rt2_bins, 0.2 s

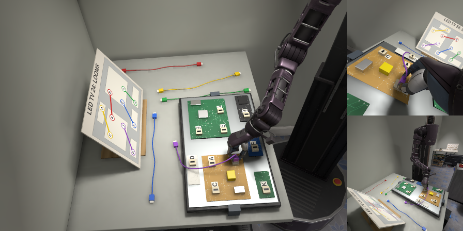R 456 -243 85, 24 14 -96, 54 -84 1, 5, tips 13 27 104, 14 52 105, 5 38 52, -9 36 47, -18 35 42. Base. Camera 1019 -71 1040, -50 -38 -78, -55 83 -6

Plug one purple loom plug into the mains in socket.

0 128 128 128 128 128 128 255 128 128 128 128 128 128 128 128 128 128 128 128 128 128 128 128 128 128
